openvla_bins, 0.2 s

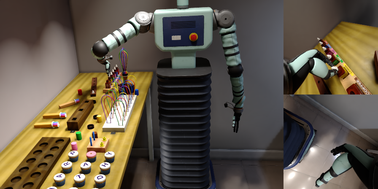R 624 230 2097, -27 91 -33, 38 41 83, 81, tips 13 -10 103, 18 89 104, 3 90 105. L -231 -142 2171, 15 96 24, -14 26 -96, 2, tips 13 -29 104, 14 -49 104, 6 -38 53. Base. Camera 1588, -6 -93 -37

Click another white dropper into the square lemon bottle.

128 128 128 128 128 128 255 128 128 128 128 128 128 128 128 128 129 130 127 147 123 137 0 128 128 128 128 128 128 128 128 128 128 128 128
